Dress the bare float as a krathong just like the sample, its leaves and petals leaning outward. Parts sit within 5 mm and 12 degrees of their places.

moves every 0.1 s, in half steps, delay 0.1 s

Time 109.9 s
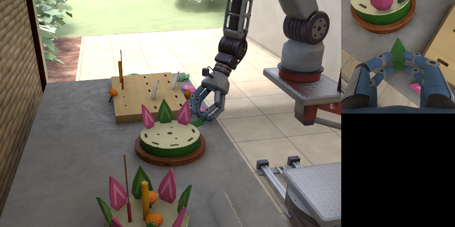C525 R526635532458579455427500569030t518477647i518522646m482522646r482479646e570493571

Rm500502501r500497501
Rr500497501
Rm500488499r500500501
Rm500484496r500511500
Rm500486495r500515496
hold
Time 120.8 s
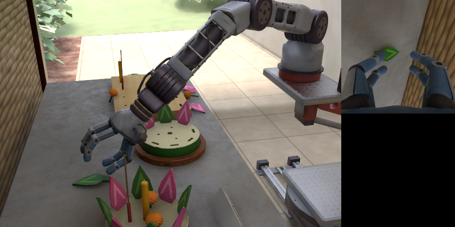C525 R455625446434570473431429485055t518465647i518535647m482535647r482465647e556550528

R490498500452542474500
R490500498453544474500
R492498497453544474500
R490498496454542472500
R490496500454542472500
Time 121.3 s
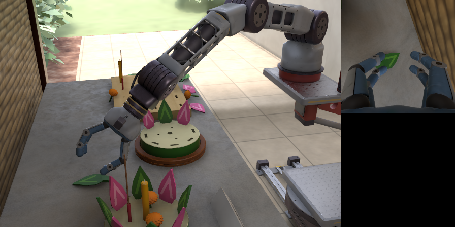C525 R452625445439572468422451539055t518465647i518535647m482535647r482465647e554552530

R488498498456544473500
R490500498458544471500
R490498496460540471500
R490498498465536476500
R490498498471530479500
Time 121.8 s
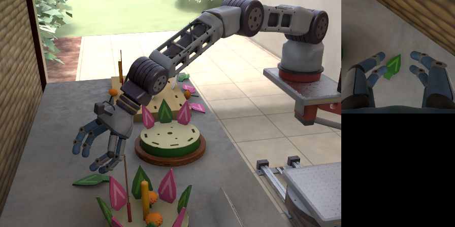C525 R450625445443574465434485574055t518465647i518535647m482535647r482465647e551555532

R492500499478524484500
R494500499485516490500
R496500497491510492500
hold
hold
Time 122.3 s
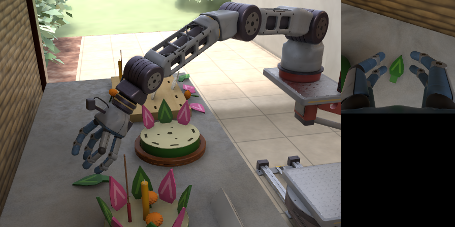C525 R449624444445575463444500583055t518465647i518535647m482535647r482465647e550558532

R502500500500500500500
hold
R500500500
hold
hold
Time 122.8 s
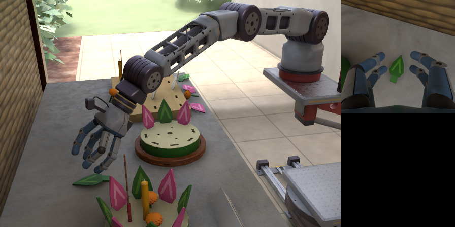C525 R449625444445575463444500583055t518465647i518535647m482535647r482465647e550558532

hold
R502506498500496500500
R505514495500494502500
R507530493500492502500
R507540493500490500500
R505546497
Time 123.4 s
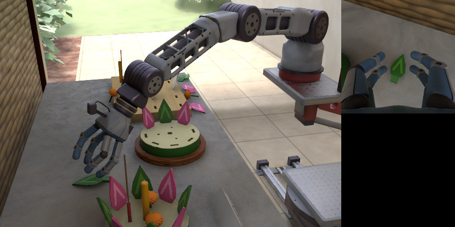C525 R450630443446574460440500580055t518465647i518535647m482535647r482465647e550560532

R500538498
R500528498
R500516500
R500508500
hold
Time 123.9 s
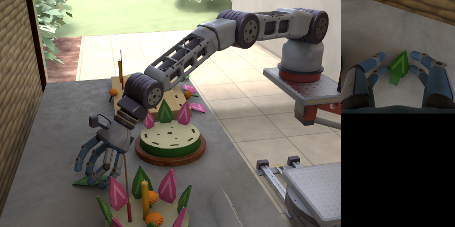C525 R450635443447574459439500579055t518465647i518535647m482535647r482465646e549564532

hold
R500500500
Rr500499500
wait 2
R500498500m500488501
Rm500491502r500511500
Rm500498499r500511501
Rm500488499
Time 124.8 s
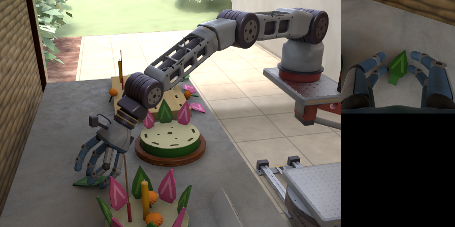C525 R450635443447574459439500579055t518464647i518535647m482529648r482470647e549563532

Rm500490501
Rm500491502
R500502500m500493501r500507499
hold
Rr500508499
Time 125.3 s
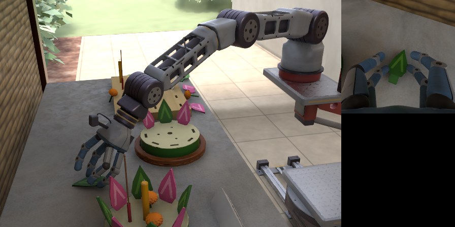C525 R450635443447574460439500580055t518464647i518535647m482528651r482470648e549563532

Rm500493499
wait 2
R500494500
R502480500500498500500
R510462502506490499500
R521452505512482498500
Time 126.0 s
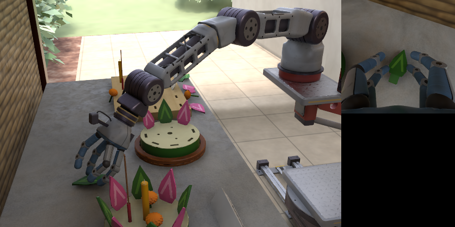C525 R452630443449576459436498577055t518464647i518535647m482528651r482470648e549560532

R543452509521470495500
R565458512528460492500
R581466515532450491500
R584472518530444491500
R582482519528440488500
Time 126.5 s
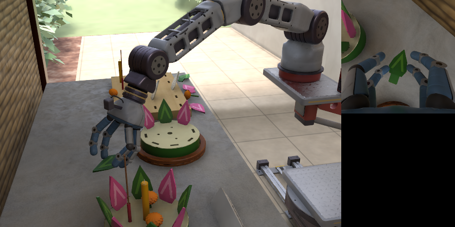C525 R467622446467586462414489550055t518464647i518535647m482528651r482470648e553543534

R578486519526436488500
R576492516523434485500
R576494516519434485500
R574498516515434484500
R572496516511434483500
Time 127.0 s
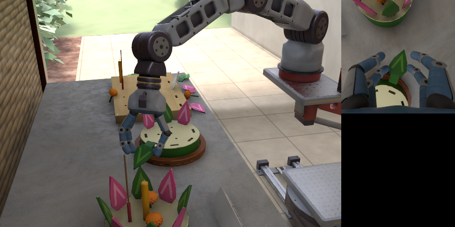C525 R488620450497594467400495495055t518464647i518535647m482528651r482471648e555538535

R570500515507434483500
R572502516503432482500
R574506516497432481500
R574508518493434481500
R574512518489436478500
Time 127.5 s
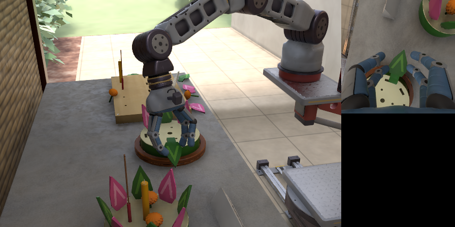C525 R507620453527593474419507442055t518464647i518535647m482528651r482471648e555539535

R576514516487436478500
R580518517483438477500
R584522518479440476500
R580528517478446476500
R572536516479454478500
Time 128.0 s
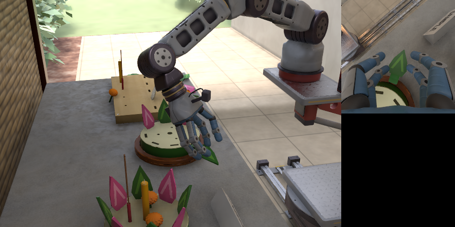C525 R529625458557580482464505407055t518464647i518535647m482528651r482471648e555542533

R555542513482464483500
R537544508486474488500
R518538503491486492500
R506526501
hold
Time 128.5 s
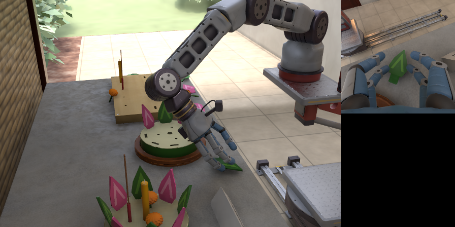C525 R536633459566574485479498402055t518464647i518535647m482528651r482471648e555547531

hold
R498500500
hold
hold
R500500500
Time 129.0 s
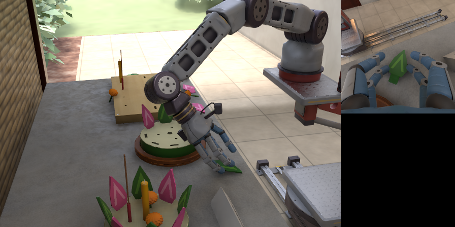C525 R536634459565574485479498402055t518464647i518535647m482528651r482471648e554548531

R500502500
R500506500
R500508500
R500506500
R500500500
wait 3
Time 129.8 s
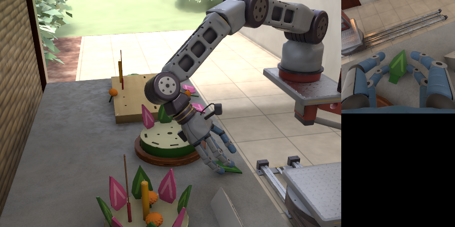C525 R536634459565574485479498402055t518464647i518535647m482529651r482470648e554548531

hold
hold
Rm500503500r500497500
Rm500504500r500496500
Rm500505500r500495500
Rm500503500r500498500
Rm500501499r500501500
Rm500498500
Rm500498500r500502500
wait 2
R500488500t500503500i500498500m500502496r500499498
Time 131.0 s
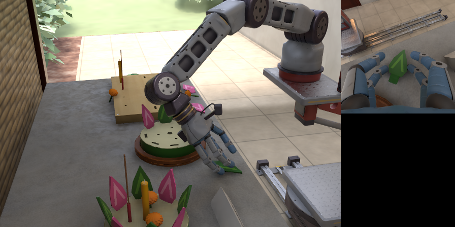C525 R536634459565574485479498402055t518464647i518535647m482531651r482468648e554548531

R500478500500498502500
R502474500494488509500t500502500
R502482498489476518500m500502499
R502486498485464528500
R502490498482454536500
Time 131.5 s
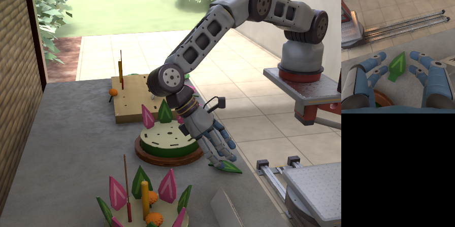C525 R536630459556582490498489401051t518467647i518533647m482533647r482467647e558542531

R505492497484446538500
R505494497486444538500
R505494497490442535500
R504494499492442535500
R503496496497440534500
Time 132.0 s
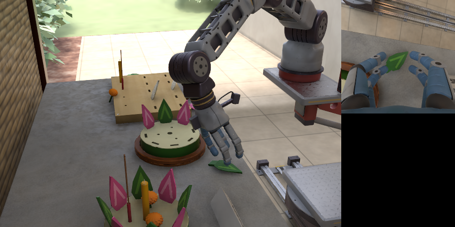C525 R536629459530595503549487414051t518467647i518533647m482533647r482467647e567532528

R505494497499438532500
R505496497503438529500
R506494499506438527500
R505496497510438526500
R504496499514438527500
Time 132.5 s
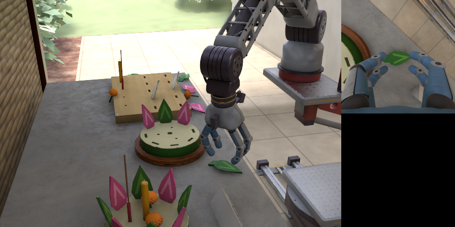C525 R536628459502599516588506453051t518467647i518533647m482533647r482467647e577527524

R505498497518438525500
R505496497521438522500
R505498497525440520500
R504498499527440519500
R504498499532440517500
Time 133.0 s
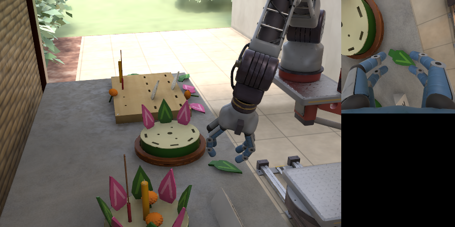C525 R537627459473592529596526508051t518467647i518533647m482533647r482467647e587527519

R504498499536442516500
R505498497538446514500
R505500497540448515500
R505500497544450513500
R504500499547452512500
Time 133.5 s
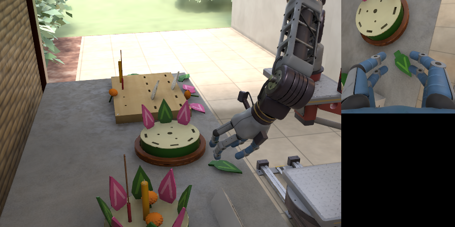C525 R537626459450578539580525554051t518467647i518533647m482533647r482467647e594532513

R504500499545456509500
R504498499541462507500
R504498499538472506500
R500498498530480505500
R502500498520486503500
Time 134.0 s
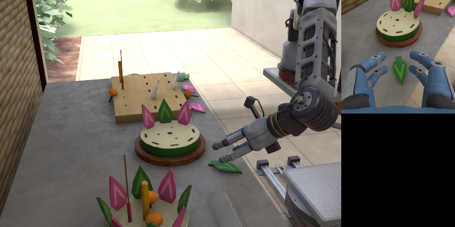C525 R537625458433559545558503581051t518467647i518533647m482533647r482467647e599539509

R500500500512490502500
R500500500506496501500
hold
hold
hold
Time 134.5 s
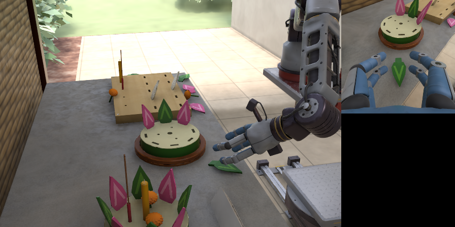C525 R537625458432557546556500583051t518467647i518533647m482533647r482467647e600540508

hold
R500506500500498500500
R500514500500498498500
R500528502500498498500
R500536502500498498500
R500538502
R500532500500498500500
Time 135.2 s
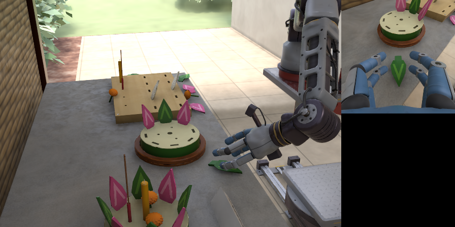C525 R537631458432558545554499584051t518467647i518533647m482533647r482467647e599543507

R500524500
R500514500
hold
R500502498
hold
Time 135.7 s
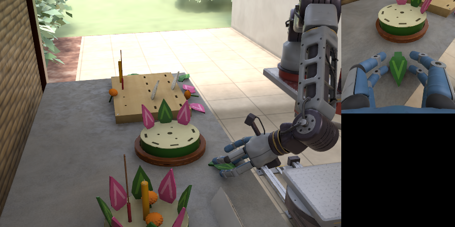C525 R537635458431558544554499584051t518467647i518533647m482533647r482467646e599545506

hold
hold
Rm500489501r500510502
hold
Rr500509501
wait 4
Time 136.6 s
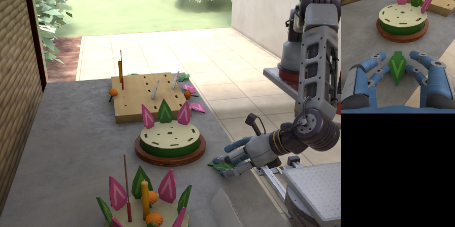C525 R537635458431558544554500584051t518467647i518533647m482525648r482471649e599545506

hold
Rr500505500
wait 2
R499492504
R499478504498502498500
R495456503489504494500m500497500
R491438505476508488500
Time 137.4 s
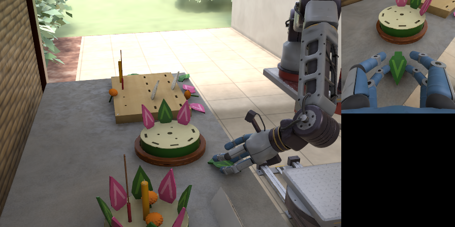C525 R537631458433560543555501584051t518467647i518533647m482525648r482472649e599540508

R480424509460514481500m501496499r499503499
R469424513449518476500m501495499r499503499
R459430518444522473500m501495499r499503499
R454440521444524469500m501496499r499503499
R448450524447526467500
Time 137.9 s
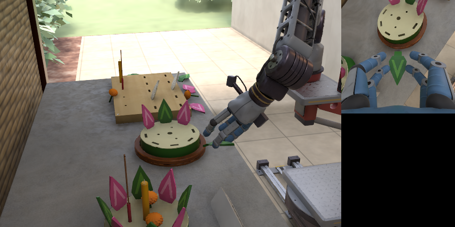C525 R529613462455587518571523566051t518467647i518533647m482525648r482472649e592515525

R441458525449526465500
R439466529451528462500
R434472530454528460500
R430480529456528458500
R430488529458526459500
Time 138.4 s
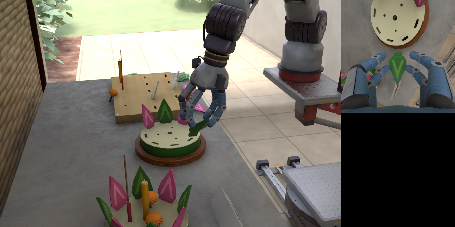C525 R514606468486598487591518536051t518467647i518533647m482524648r482472649e578505542

R433498528464524462500
R439508527471520467500
R454522519480516472500
R469530513485512479500
R487530506492506489500
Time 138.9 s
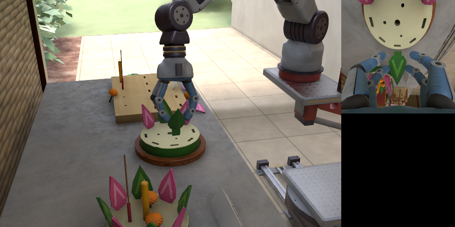C525 R503610473505594467598501520051t518467647i518533647m482524648r482472649e564510550

R495524503
R502512500
hold
R500502500
hold
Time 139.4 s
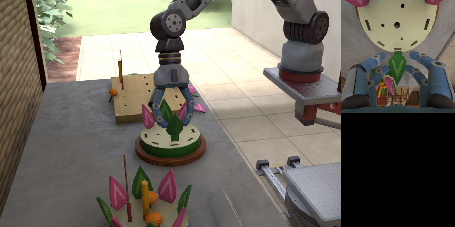C525 R502612473506594467598501520051t518467647i518533647m482524648r482472649e563511550

hold
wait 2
R500502502
R501504504500502502500
R501508506499504504500
R501508506499504506500
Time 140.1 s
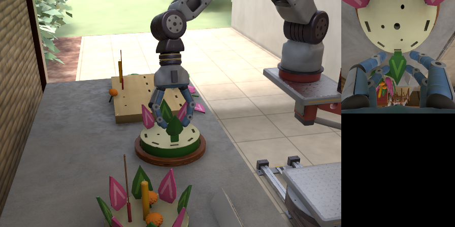C525 R503613474504594467598502518051t518467647i518533647m482524648r482472649e563511550

R502510502
R502506500
R501506496
R499504496
R501506496
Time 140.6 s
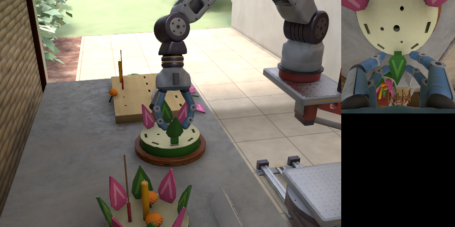C525 R503615474502594466598504517051t518467647i518533647m482524648r482472649e563511550

R500508498
R500510500
R500510500
R500510500
R500510500
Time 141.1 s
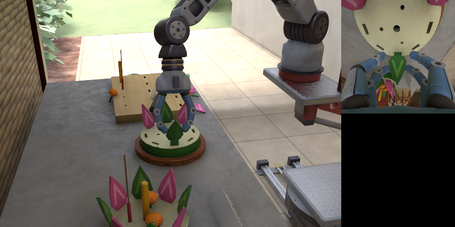C525 R503617473502594466598504517051t518467647i518533647m482524648r482472649e563512549

R500512500
R500510500
R500510500
R500508500
R500508500
